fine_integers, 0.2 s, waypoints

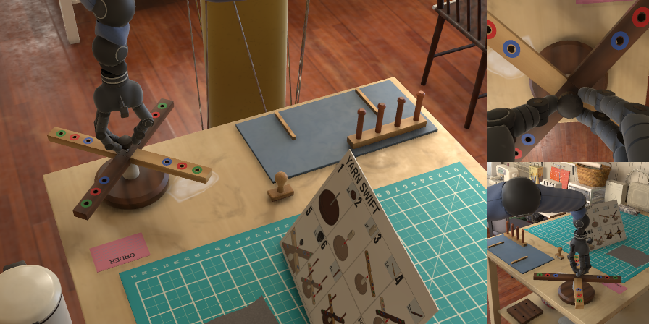R 806 -432 1048, 0 0 -100, 12 -99 0, 23, tips 0 -23 176, 15 23 177, -15 22 178. Base. Camera 2104 -316 2163, -72 9 -69, 15 99 -2
80558,-43173,104826,31314,1848,60,2261,0,-2299,17578,1517,2269,17746,-1517,2155,17770,0,0,0

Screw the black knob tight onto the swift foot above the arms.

80688,-43146,104649,31309,1837,80,795,0,-506,16881,1517,819,17257,-1517,708,17276,1,-1,0
